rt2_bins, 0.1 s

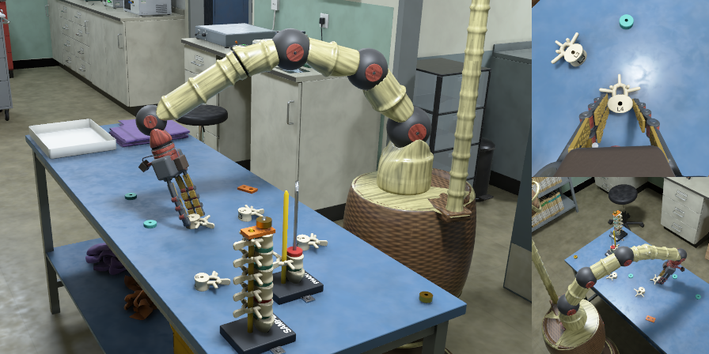R 681 14 33, -32 22 -92, 58 82 -1, 48. Base. Camera 923 1625 749, -25 -90 -35, -96 26 2

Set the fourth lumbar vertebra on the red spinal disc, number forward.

0 128 129 138 128 128 128 183 128 128 128
